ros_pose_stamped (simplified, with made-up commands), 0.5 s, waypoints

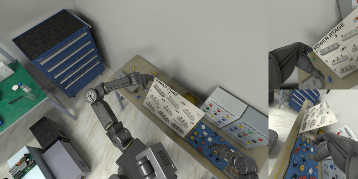R 415 -254 191, 0 0 -100, 38 92 0, 27, tips 13 20 105, 20 59 105, 5 59 105, -8 34 56, -18 33 50. L 448 330 313, 0 0 -100, -100 0 0, 81, tips 13 10 103, 18 -89 104, 3 -90 105, -11 -90 102, -24 -88 86. Base. Camera 49 4 1211, 30 36 -88, 68 -73 -7
right_pose: {position: {x: 0.4152, y: -0.2536, z: 0.1914}, orientation: {x: -0.194, y: -0.981, z: 0.001, w: 0.002}}
right_gripper: {position: 0.0267}
right_thumb: {thumb_x: 0.0128, thumb_y: 0.0199, thumb_z: 0.1046}
right_index: {index_x: 0.0198, index_y: 0.0590, index_z: 0.1052}
right_middle: {middle_x: 0.0052, middle_y: 0.0594, middle_z: 0.1053}
right_ring: {ring_x: -0.0078, ring_y: 0.0341, ring_z: 0.0556}
right_little: {little_x: -0.0175, little_y: 0.0327, little_z: 0.0502}
left_pose: {position: {x: 0.4476, y: 0.3300, z: 0.3125}, orientation: {x: 0.707, y: -0.707, z: 0.000, w: 0.001}}
left_gripper: {position: 0.0806}
left_thumb: {thumb_x: 0.0126, thumb_y: 0.0104, thumb_z: 0.1033}
left_index: {index_x: 0.0177, index_y: -0.0891, index_z: 0.1042}
left_middle: {middle_x: 0.0034, middle_y: -0.0895, middle_z: 0.1052}
left_ring: {ring_x: -0.0105, ring_y: -0.0901, ring_z: 0.1021}
left_little: {little_x: -0.0237, little_y: -0.0879, little_z: 0.0857}
base: {forward: 0.0000, left: 0.0000, turn_left: 0.000}

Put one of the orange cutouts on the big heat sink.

right_pose: {position: {x: 0.4704, y: -0.1990, z: 0.0486}, orientation: {x: 0.090, y: -0.996, z: 0.000, w: 0.001}}
right_gripper: {position: 0.0269}
right_thumb: {thumb_x: 0.0128, thumb_y: 0.0197, thumb_z: 0.1046}
right_index: {index_x: 0.0198, index_y: 0.0587, index_z: 0.1053}
right_middle: {middle_x: 0.0052, middle_y: 0.0595, middle_z: 0.1054}
right_little: {little_x: -0.0181, little_y: 0.0324, little_z: 0.0506}
left_pose: {position: {x: 0.4480, y: 0.3304, z: 0.3126}, orientation: {x: 0.707, y: -0.707, z: 0.000, w: 0.001}}
